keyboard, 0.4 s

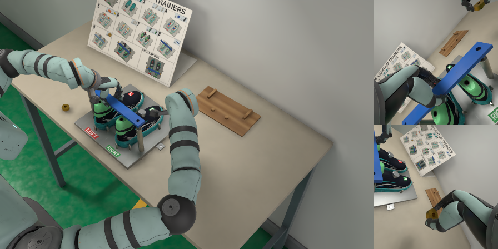R 3 1008 850, 0 100 0, 23 0 97, 11, tips 13 22 104, 13 55 105, 5 38 53. L -231 1028 950, 0 100 0, -69 0 -72, 25, tips 13 -21 104, 18 -58 105, 4 -58 105. Base. Camera 1195, 1 77 64, 100 -1 0

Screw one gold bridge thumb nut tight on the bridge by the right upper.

R> x11 L> f10 x15
